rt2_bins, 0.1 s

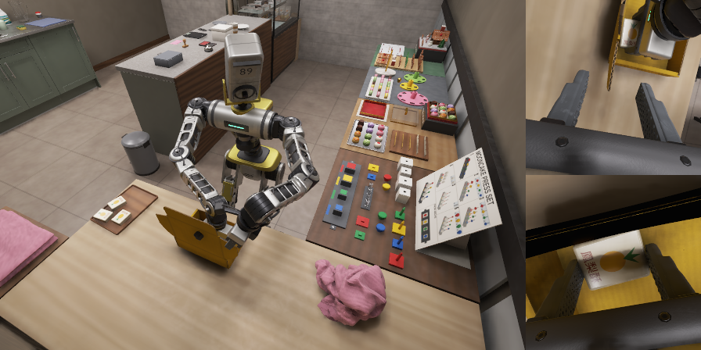R 528 105 884, 21 -1 -98, -4 -100 0, 65. L 575 217 1086, -1 -42 -91, -100 3 -1, 50. Base. Camera 957 467 1780, -67 -27 -69, -38 93 0

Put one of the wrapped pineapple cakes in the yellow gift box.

0 128 128 127 128 129 128 74 128 128 128 128 128 128 138 128 128 128
